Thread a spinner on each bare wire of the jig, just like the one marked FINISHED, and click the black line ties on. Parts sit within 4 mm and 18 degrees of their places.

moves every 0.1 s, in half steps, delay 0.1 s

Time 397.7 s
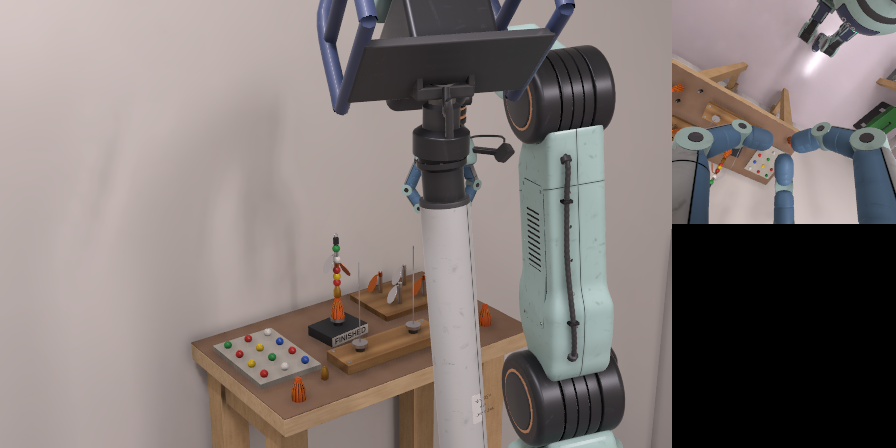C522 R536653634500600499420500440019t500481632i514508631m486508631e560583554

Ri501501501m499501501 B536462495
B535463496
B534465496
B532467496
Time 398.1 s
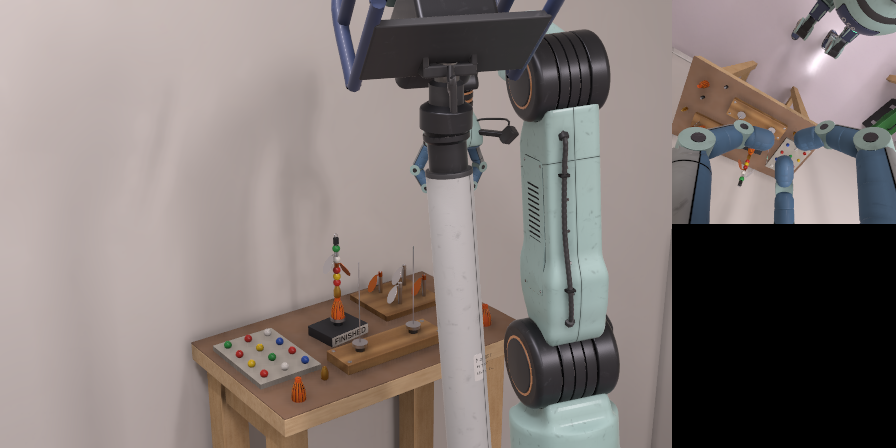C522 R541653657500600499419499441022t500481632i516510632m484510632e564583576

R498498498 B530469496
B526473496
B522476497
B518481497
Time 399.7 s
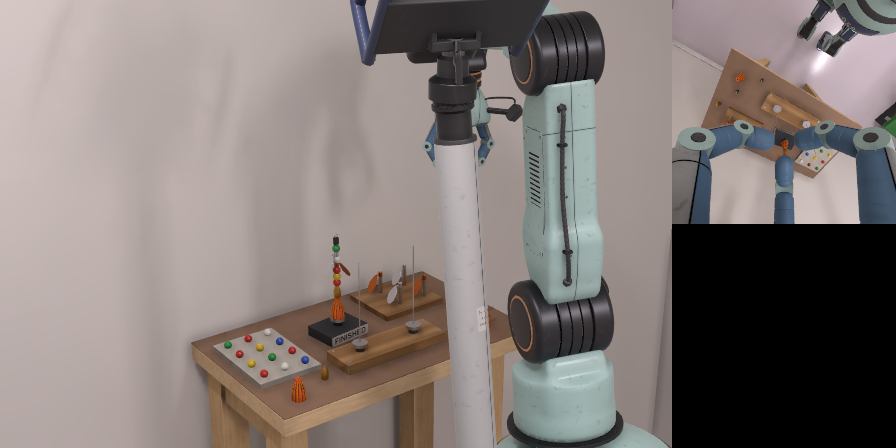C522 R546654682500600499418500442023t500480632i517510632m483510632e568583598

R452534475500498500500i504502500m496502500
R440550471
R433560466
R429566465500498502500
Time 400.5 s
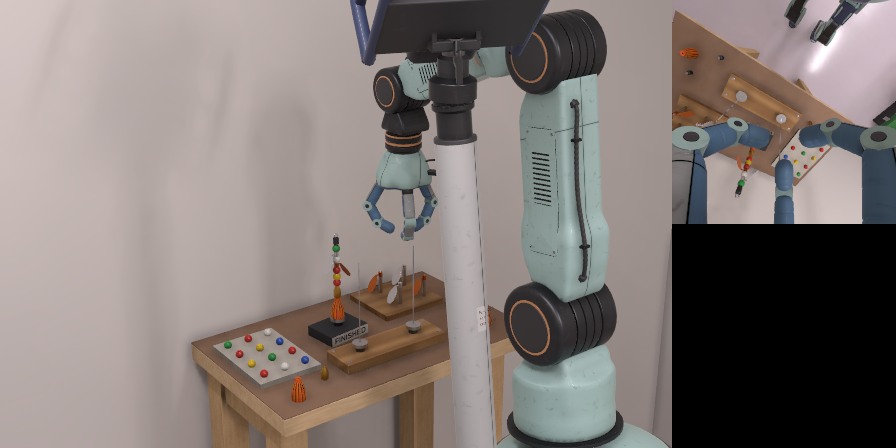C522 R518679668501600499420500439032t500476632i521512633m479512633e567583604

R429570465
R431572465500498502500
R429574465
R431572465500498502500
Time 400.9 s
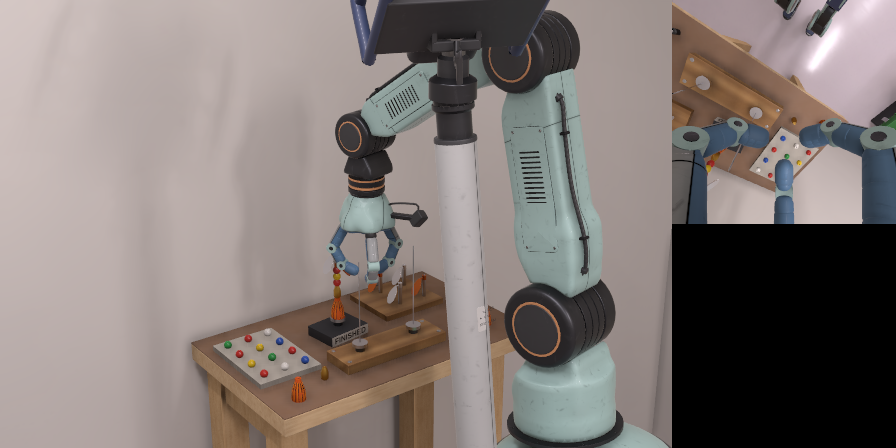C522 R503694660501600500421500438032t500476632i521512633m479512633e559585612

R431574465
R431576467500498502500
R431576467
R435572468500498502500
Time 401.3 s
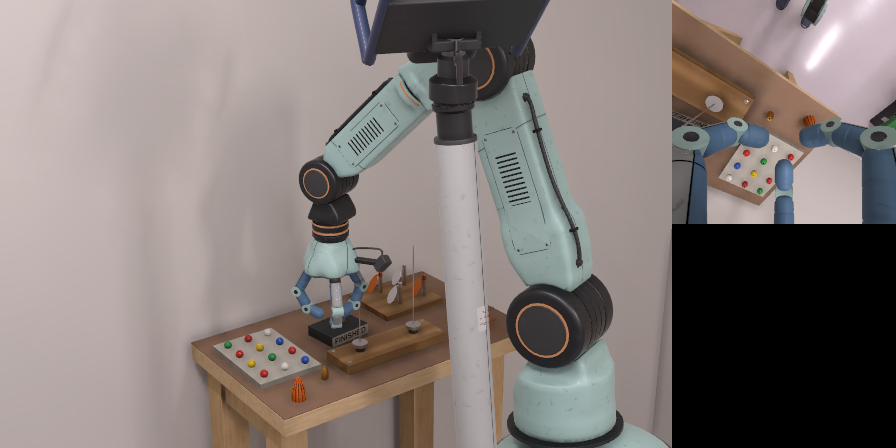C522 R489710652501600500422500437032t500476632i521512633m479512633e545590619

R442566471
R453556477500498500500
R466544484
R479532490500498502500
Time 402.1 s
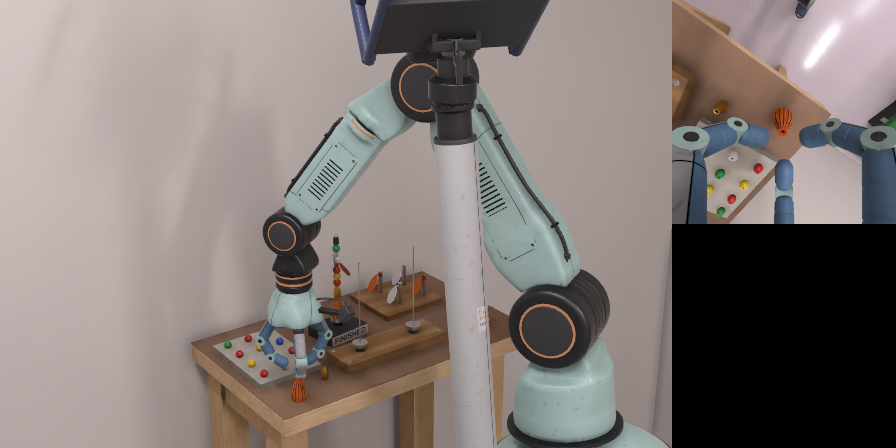C522 R477725646500600500424500436032t500476632i521512633m479512633e531597623

R500502502
R500516502
R500534502
R500544500
R500546500
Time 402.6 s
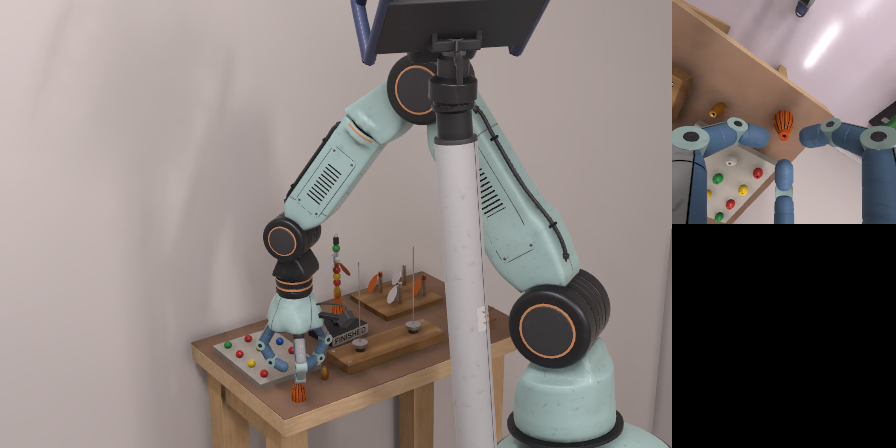C522 R477730647500600500423500436032t500476632i521512633m479512633e527600625

R502538500
R502526500
R500512500
hold
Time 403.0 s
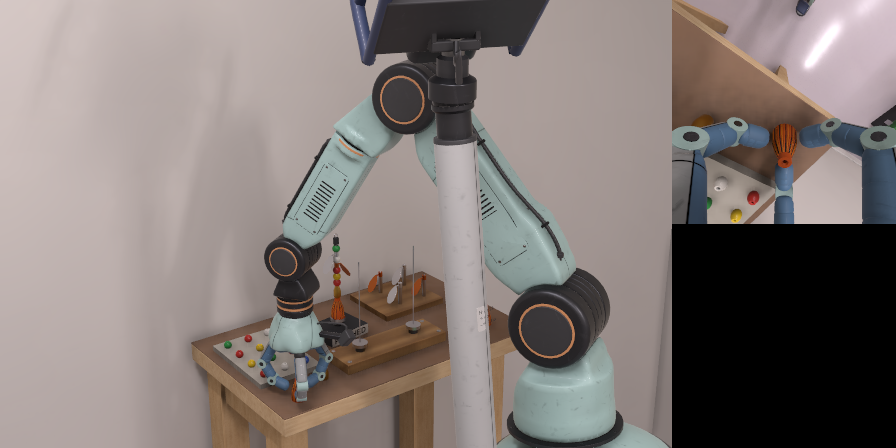C522 R477737647500600499423500436032t500476632i521512633m479512633e524603627

hold
Rt500506500i496497500m504497500
hold
Ri496498500m504498500
Rt500503500i496498500m504498500
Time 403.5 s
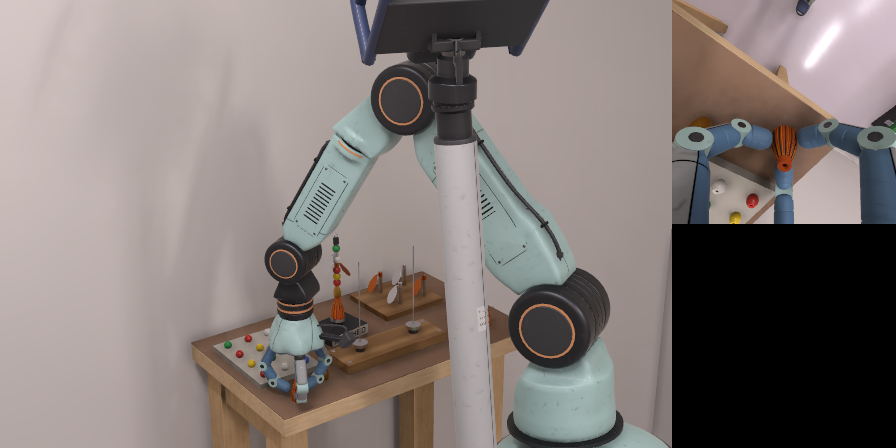C522 R477737647500600500423500436024t500481632i518510633m482510633e524603627

Rt500503500i496498500m504498500
Rt500503500i496498500m504498500
Rt500499500i499500500m501500500
Rt500500499i497498498m503498498
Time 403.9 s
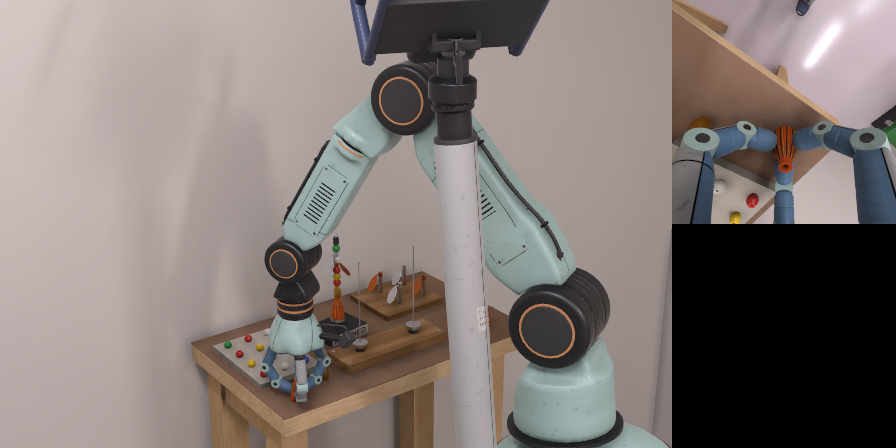C522 R477737647500600500423500436018t500483633i515509633m485509633e524603627

R500498500t500502498i495497496m505497496
R500482500m504498497
R502458502t500503498m505498497
R508434510
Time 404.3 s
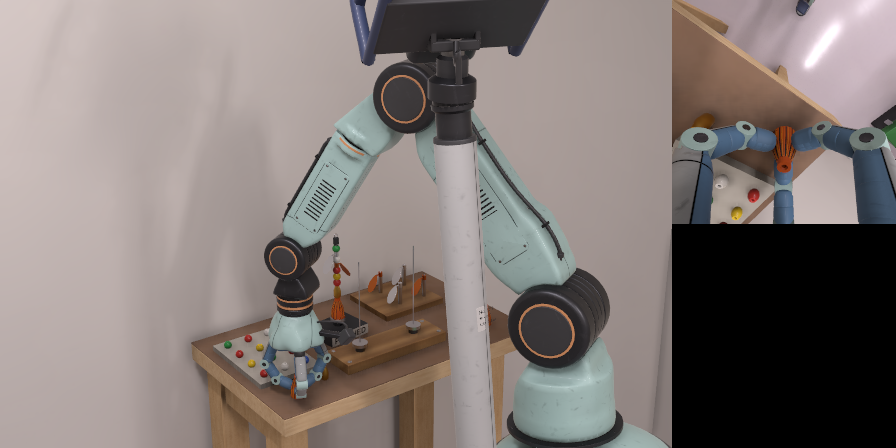C522 R477733647500600500424500436017t500483632i514508632m486508632e526601625

R517418519t500503499
R525408531
R532406538
R535408545
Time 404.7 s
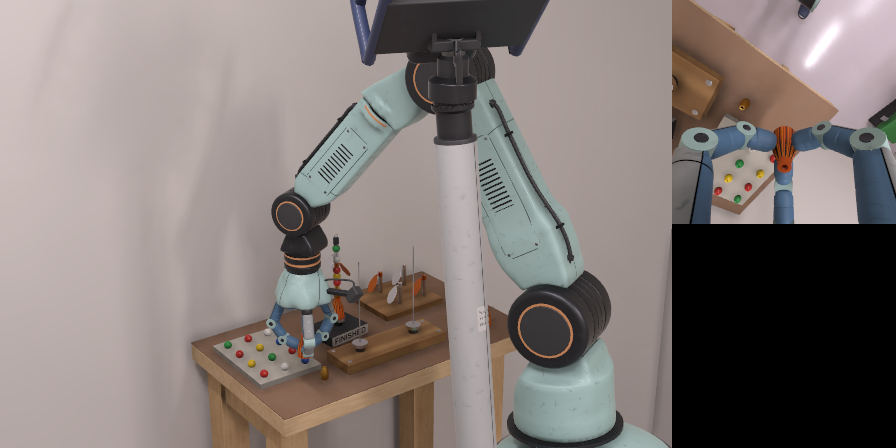C522 R482714653500600500423500436017t500484632i515508632m486508632e539593621

R539410552
R543416555
R545418557
R546422559
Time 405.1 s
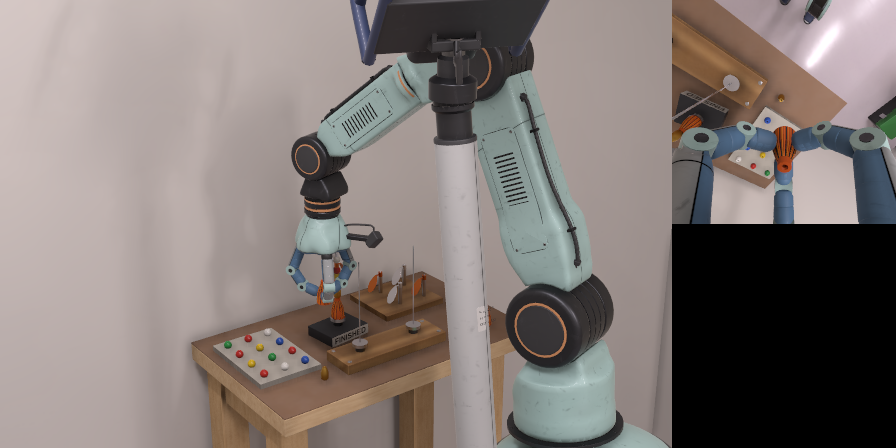C522 R491695665500600499423499436017t500484632i515508632m486508632e551588618

R548428560
R546440559
R539458552
R530482538
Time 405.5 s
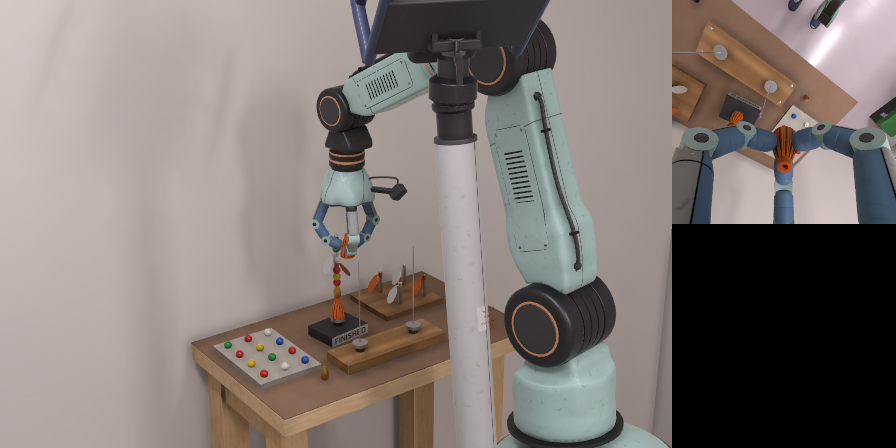C522 R501682677500600499423499436017t500484632i515508632m486508632e555587617

R518502524
R508508510
R502504502
hold
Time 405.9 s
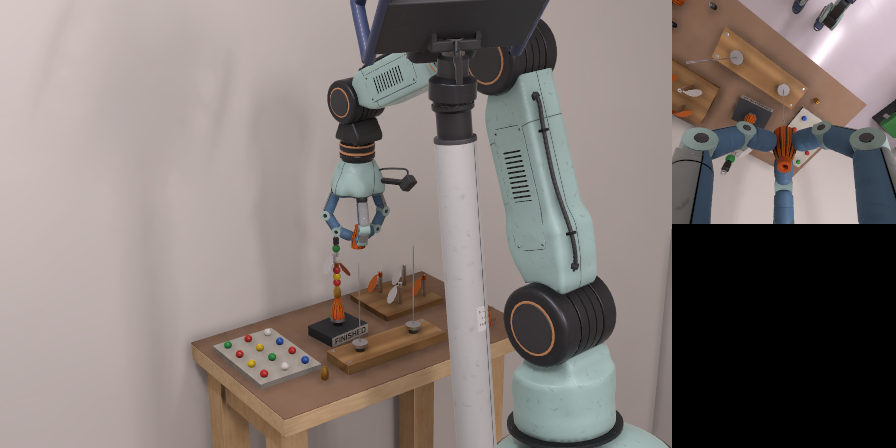C522 R503682680500600499423500436017t500484632i515508632m486508632e555587618

hold
R500504500
R500508500
R500510500
R500512500
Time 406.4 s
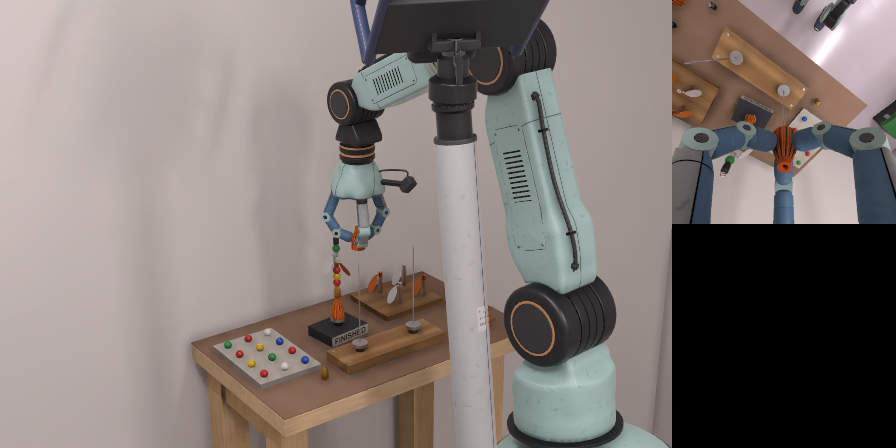C522 R503683680500600499423500436017t500484632i515508632m486508632e555587619

R500512502
R500512502
R500510500
R500510500
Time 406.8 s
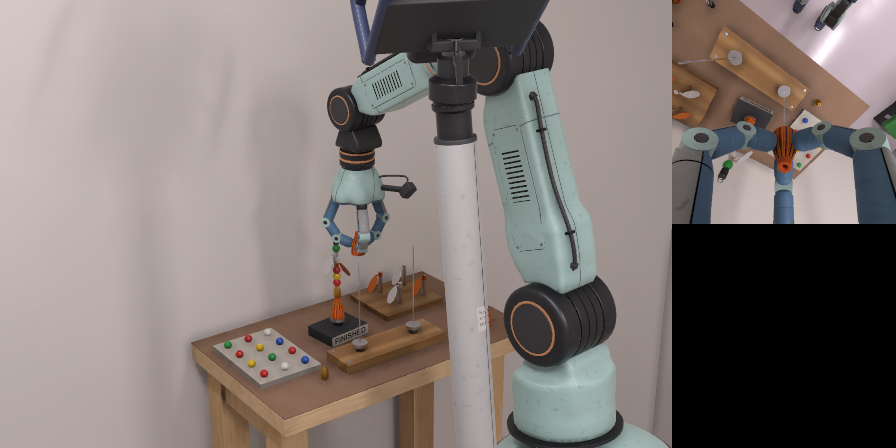C522 R503686680500600499423500436017t500484632i515508632m486508632e554588619

R500512500
R500512500
R500512500
R500512500
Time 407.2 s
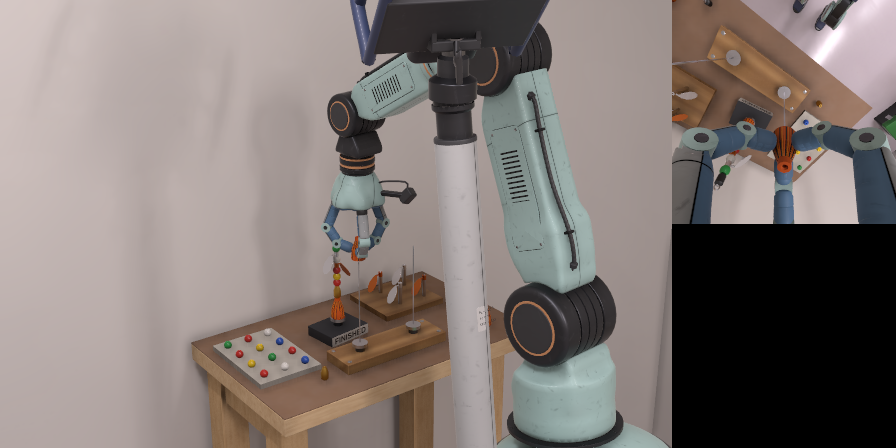C522 R503688680500600499423500436017t500484632i515508632m486508632e554588620

R500512500
R500510500
R500508500
hold
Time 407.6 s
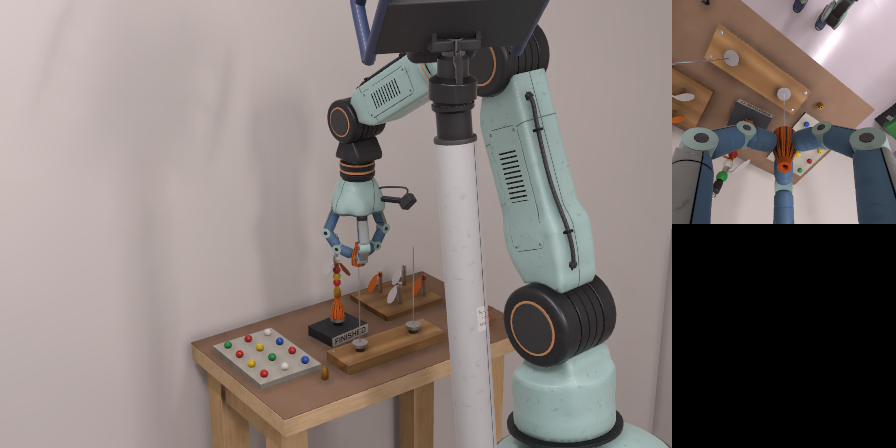C522 R503691680500600499423500436017t500484632i515508632m486508632e553588621

hold
R500500500
Ri496497498m504498498
R500510500
R500528500
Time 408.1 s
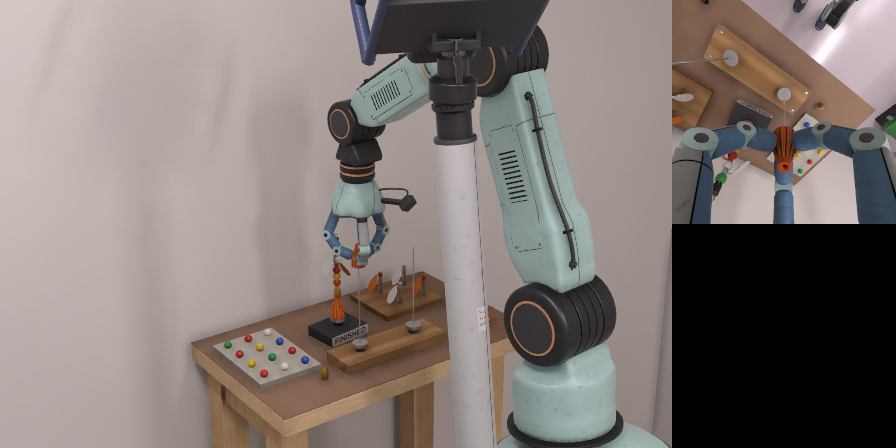C522 R503692680500600499423500436017t500484632i515508632m486508632e553589621

R500548500
R500564500
R500568500
R500560500
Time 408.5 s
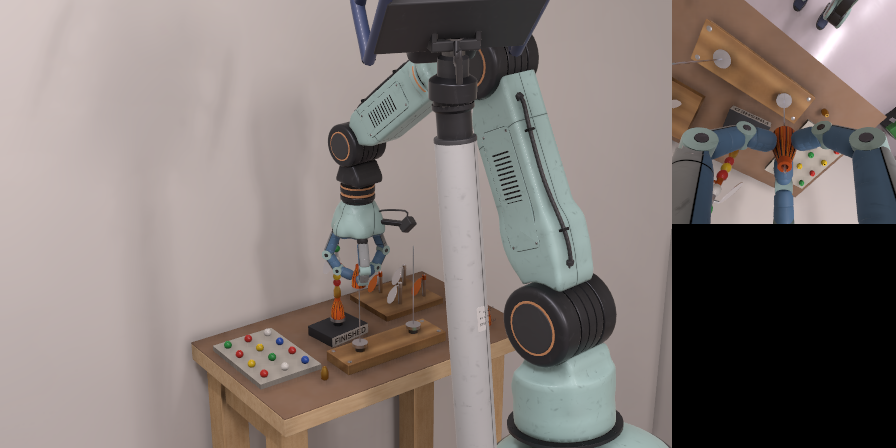C522 R503704680500600499423500436017t500484632i515508633m486508632e549591626

R500548500
R500532500
R500518500
hold
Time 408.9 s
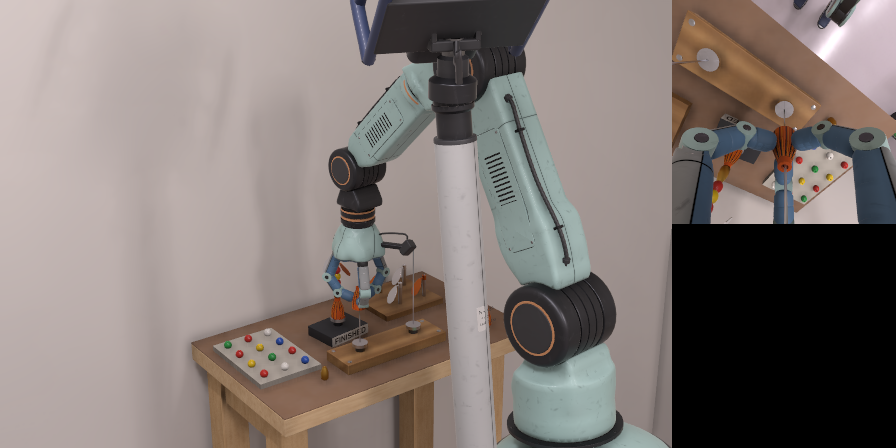C522 R503712680500600499423500436017t500484632i515508633m486508632e546593629

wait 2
Rt500501499i498499499m502499499
Rt500500499i499500500m501500500
Rt500498500i502501500m498501500
Rt500496500i504502500m496502500
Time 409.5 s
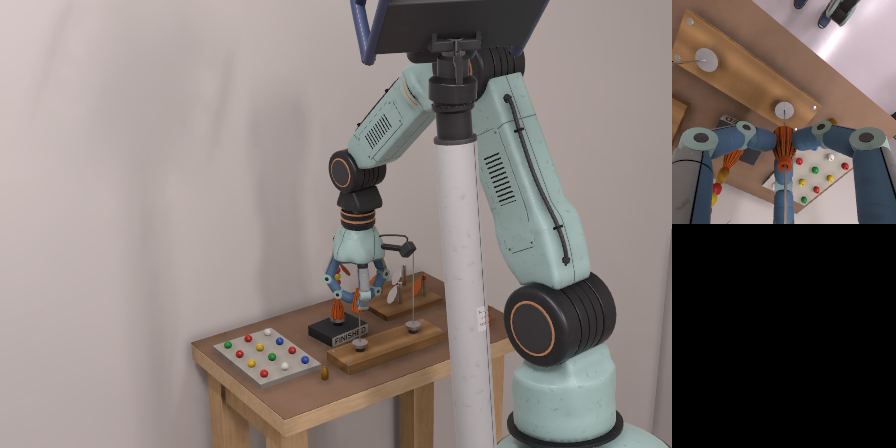C522 R503712680500600499423500436018t500483632i515508633m486508633e546593629

Rt500495500
Rt500497500i503502500m497502500
hold
hold
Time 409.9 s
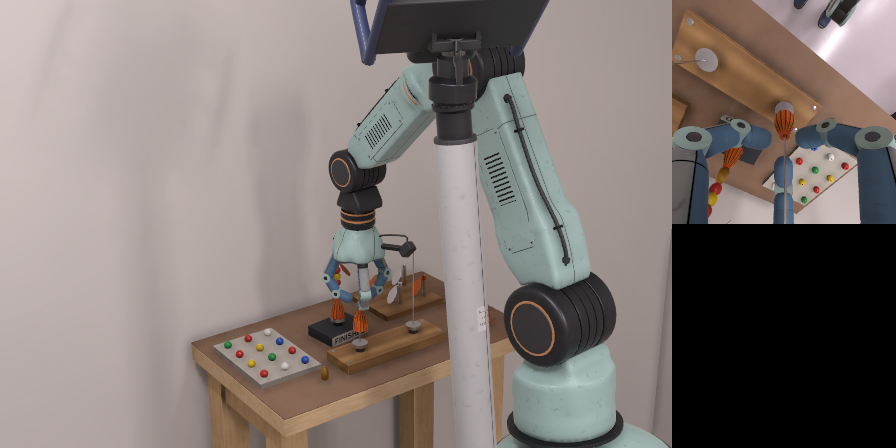C522 R503712680500600499423500436027t500478632i519510633m482510633e546593629

R500490500m499501500
R500470500
R500446500
R500424500
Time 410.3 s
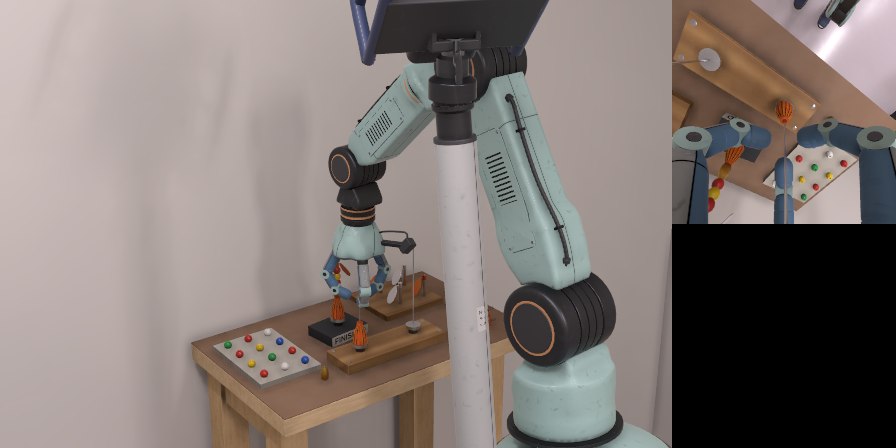C522 R503707680500600499423500436028t500478632i519511633m481511633e549591626

R493410493500494500500t500499501
R485404481500486498500
R468424464500476498500
R449462446498468500500
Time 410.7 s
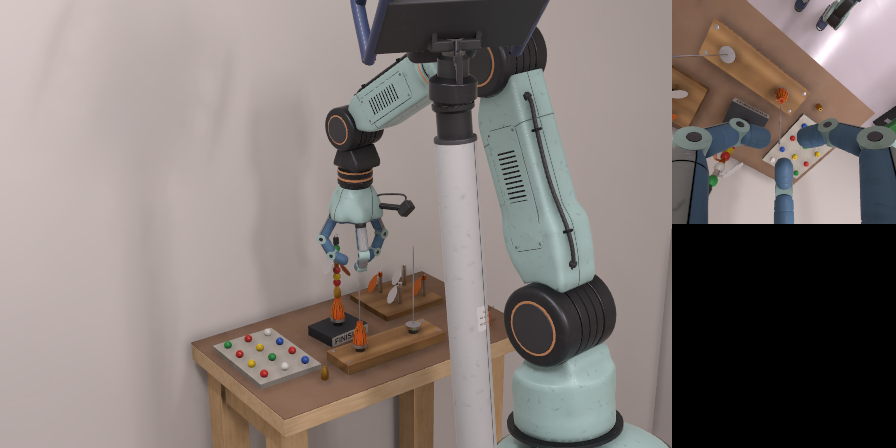C522 R501688677501600500428501430029t500478633i519511633m481511633e554588618

R446510441498464500500
R456558453500464500500
R468592466500462502500
R480604478498462502500
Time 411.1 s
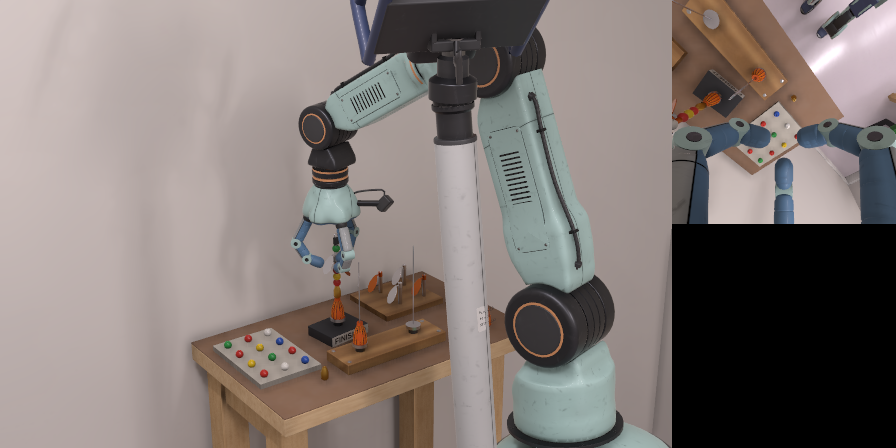C522 R491694666501600500449501414029t500477633i519511633m481511633e549589619

R486606485500464500500
R492606490500464500500
R495600493500466502500
R496588497500470502500
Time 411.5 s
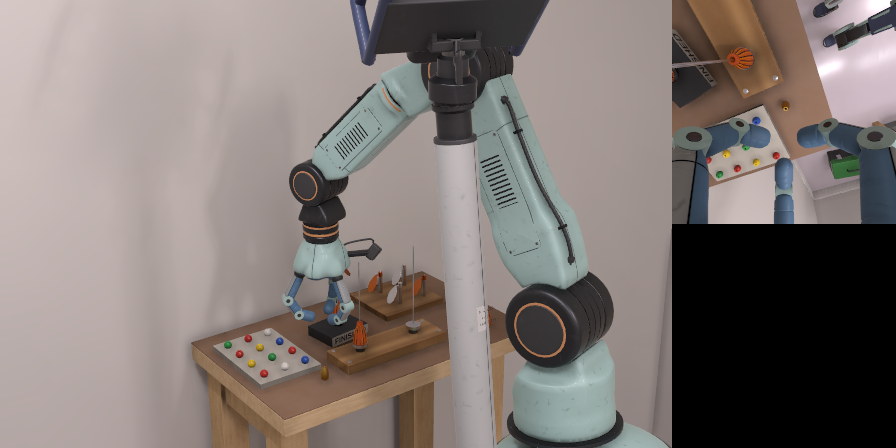C522 R488717663501600499475500403029t500477633i519511633m481511633e538595627

R498568498500478500500
R500548500502484500500
R500528500502490502500
hold
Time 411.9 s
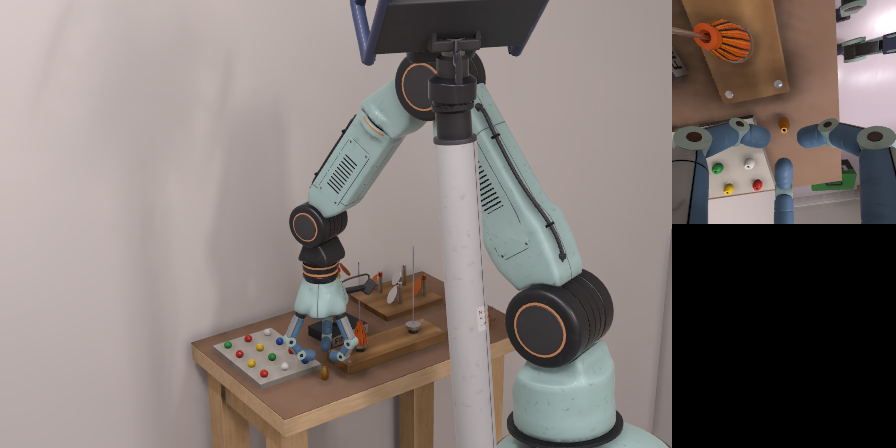C522 R488730663501600500491500400029t500477633i519511633m481511633e532600631

R500502500500500500500
R500500500
hold
R500506500t500502499i498499499m502499499
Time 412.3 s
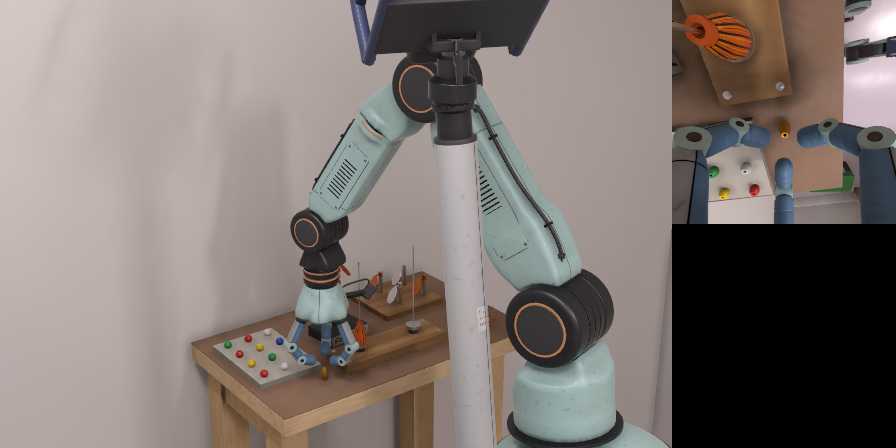C522 R488731663501600500491500400029t500477633i519511633m481511633e532600631

R502518500t500504498i495498497m505497497
R502528498t500501499i498499499m501499499
R500532498t500502499i497498499m503498499
R500530500t500499501i500500501m500500501
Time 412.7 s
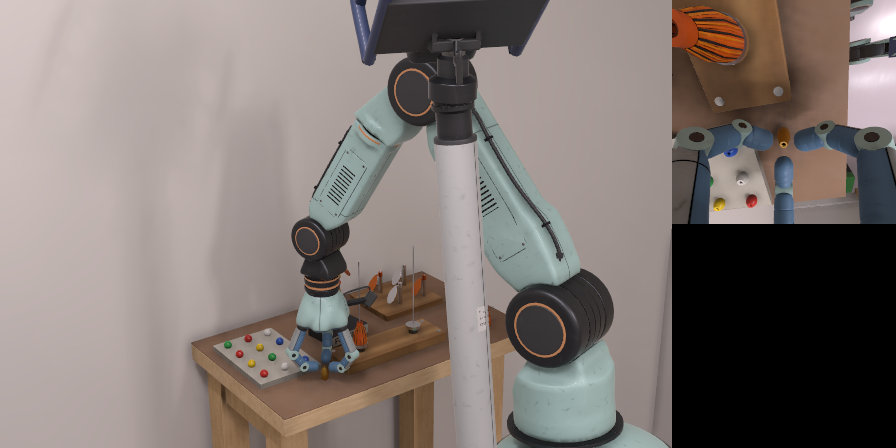C522 R488736662501600499491500400023t500480632i516509631m483509631e530602633

R500524500t500502499i498499499m503499499
R500514500t500499501i501501501m499501501
Rt500502500i498499500m502499500
Rt500499501i501501501m499501501
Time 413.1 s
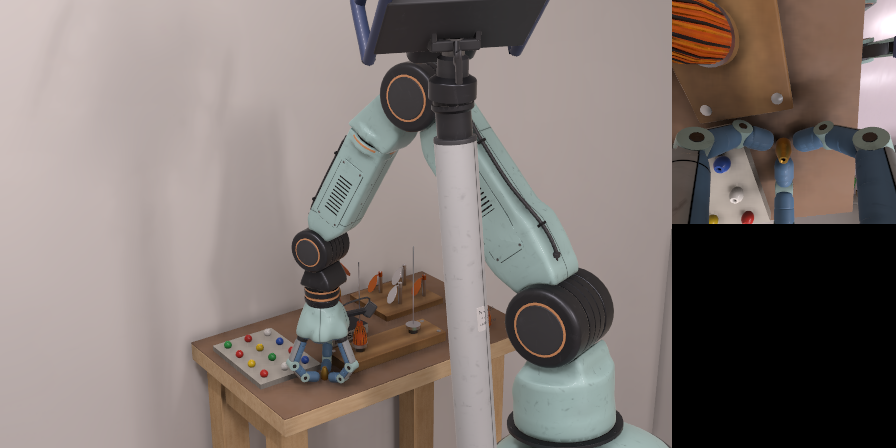C522 R488739662501600499491500400020t500481632i515509632m485509631e528604635

Rt500501501m499500501
Ri501501501
Rt500505500i497498501m503498501
Rt500505500
Rt500505500i496497500m504498500
Rt500504500i495497500m505497500
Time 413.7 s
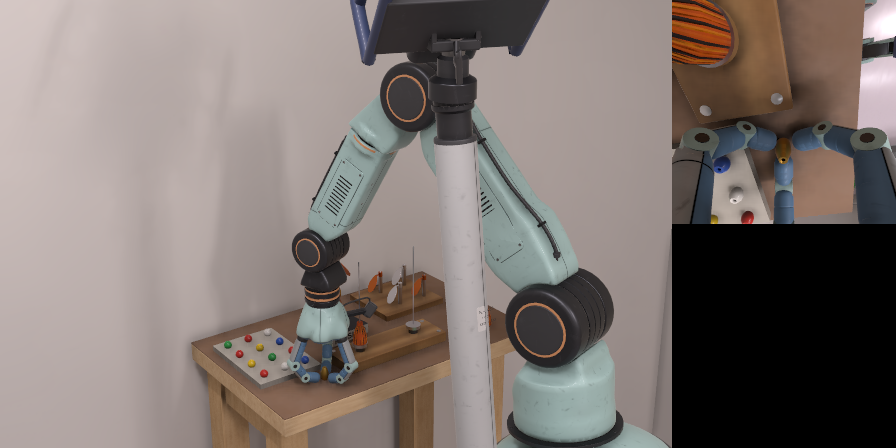C522 R488739662501600500491500400015t500485633i514508633m486508633e528604634

Rt500504500i495497500
Rt500500499i499500499m501500499
Rt500502498i497498497m503499497
Rt500503497i494497495m506497495
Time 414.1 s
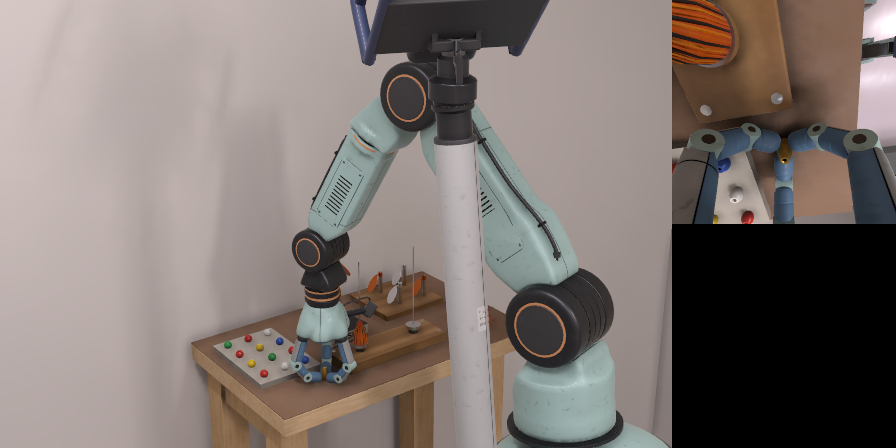C522 R488739662501600500491500400011t500487633i512507633m488507633e528604634

R500490500m505497496
R500470500500504500500i495497496
R500446500500512500500
R500426502500522500500
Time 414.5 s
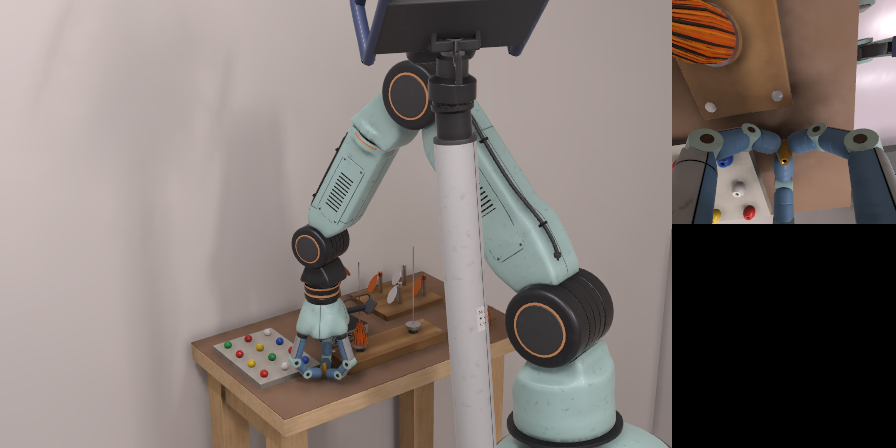C522 R488735662501600500489500401009t500487632i511506632m489506632e531601632

R502412502500528500500i495498497
R504400503498532500500
R505396507498534500500
R508396510500536498500
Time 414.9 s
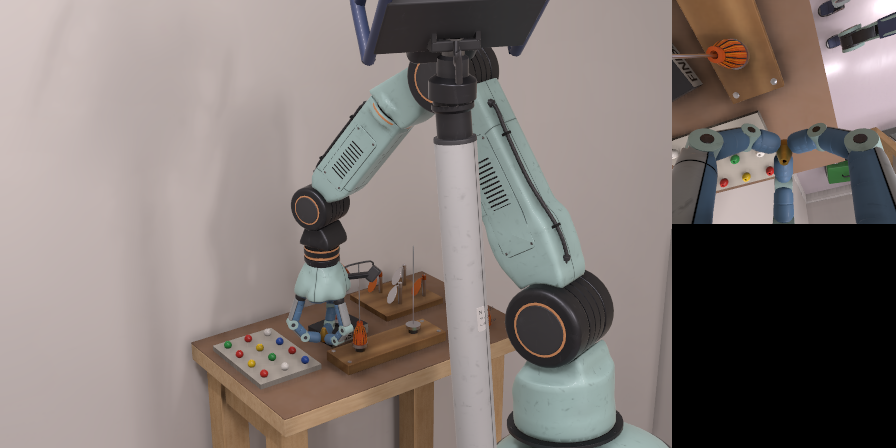C522 R488715663500600499468499405009t500488632i511506632m489506632e542593624

R512398512500534498500
R515396517498534500500
R525404529498534500500
R537420541500534498500
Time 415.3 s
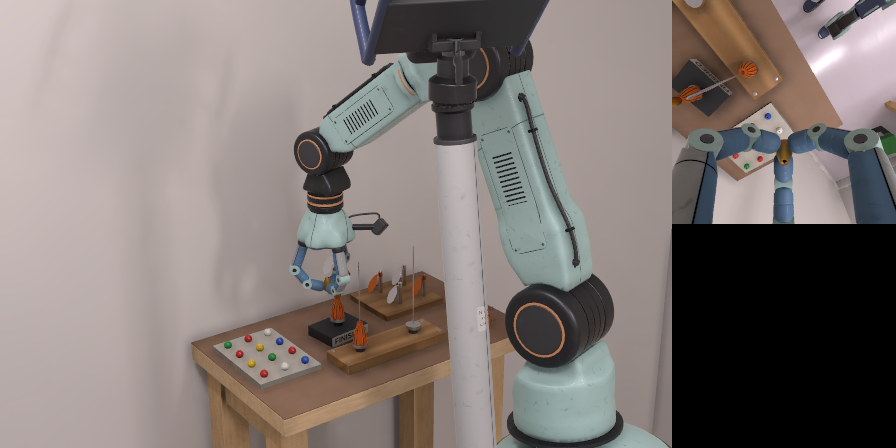C522 R491693667500600499444500417009t500488632i511506632m489506632e551588618

R544452549500532498500
R546492551500528500500
R539518544500522500500
R527524529500514498500
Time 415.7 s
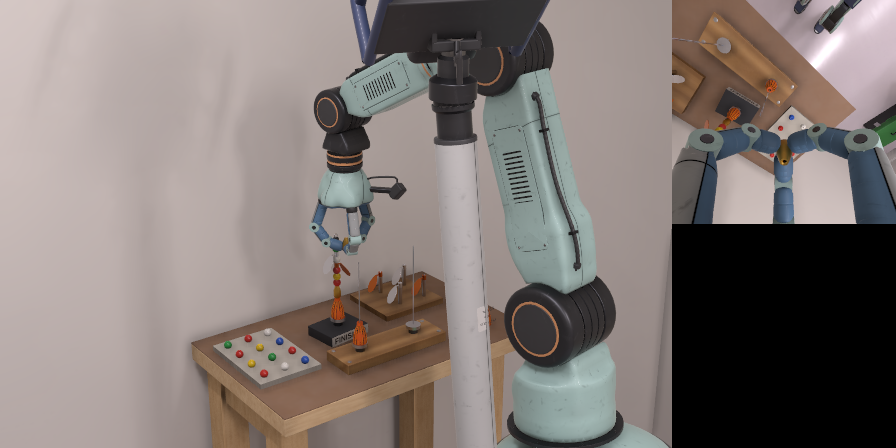C522 R500686677500600499427500432009t500488632i511506632m489506632e554588619

R513516517500508498500
R505508507
hold
hold
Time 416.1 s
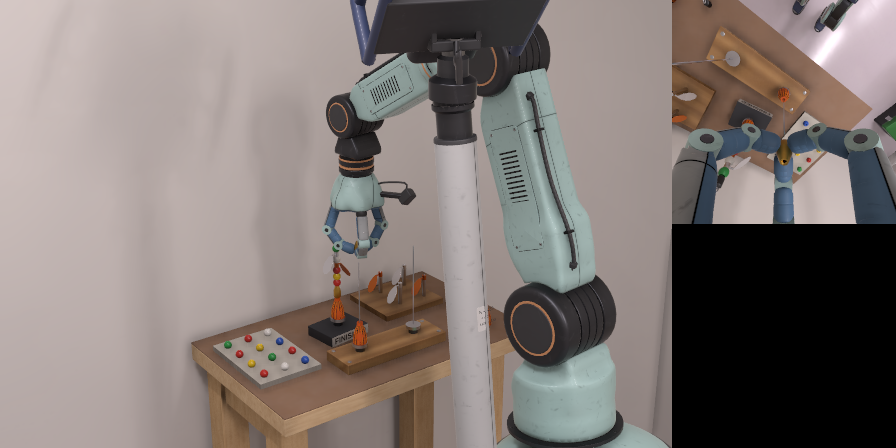C522 R503688680501600499423500436009t500488632i511506632m489506632e554588620

hold
R500502500
R500508498
R500510498
R500510500
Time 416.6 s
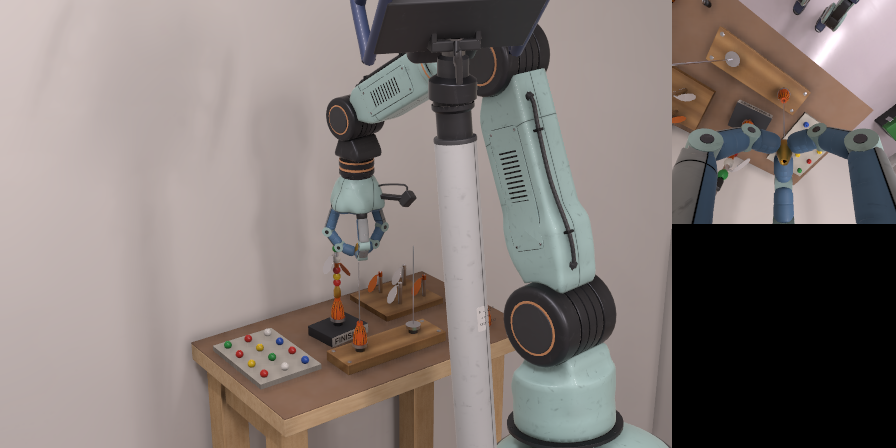C522 R503690680501600499424500436009t500488632i511506632m489506632e553588621

R500512500
R500512500
R500512500
R500512500i496497497m504498498
